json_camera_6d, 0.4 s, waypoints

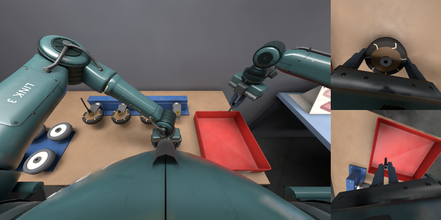R 303 -29 483, 0 64 77, 50 67 -56, 12. L 4 169 534, 1 64 77, -100 1 0, 99. Base. Head 0 50. Camera 552, 0 -64 -77
{"right": {"position": [0.303, -0.029, 0.483], "rotation": [0.867, -0.383, 0.318, 0.498, 0.666, -0.556], "gripper": 0.012}, "left": {"position": [0.004, 0.169, 0.534], "rotation": [0.008, 0.769, -0.639, -1.000, 0.011, 0.001], "gripper": 0.099}, "base": [0.000, 0.000, 0.000], "head": [0.001, 0.871]}

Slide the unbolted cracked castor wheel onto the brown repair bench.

{"right": {"position": [0.303, -0.029, 0.483], "rotation": [0.867, -0.383, 0.318, 0.498, 0.666, -0.556], "gripper": 0.000}, "left": {"position": [-0.004, 0.187, 0.546], "rotation": [0.008, 0.767, -0.641, -1.000, 0.008, -0.002], "gripper": 0.110}, "base": [0.000, 0.000, 0.000], "head": [0.003, 0.871]}
